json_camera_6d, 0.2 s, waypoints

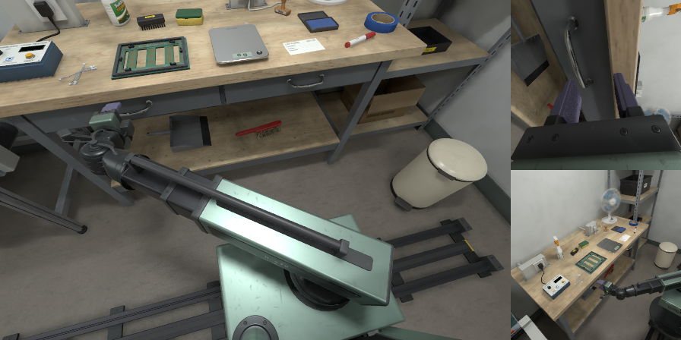R -398 -159 609, -23 -71 67, -5 -68 -73, 48. Base. Camera 1179, 0 -53 -85
{"arm": {"position": [-0.398, -0.159, 0.609], "rotation": [-0.973, 0.199, -0.121, -0.048, -0.680, -0.731], "gripper": 0.048}, "base": [0.000, 0.000, 0.000]}

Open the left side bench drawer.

{"arm": {"position": [-0.398, -0.146, 0.630], "rotation": [-0.973, 0.199, -0.120, -0.045, -0.667, -0.743], "gripper": 0.048}, "base": [0.000, 0.000, 0.000]}
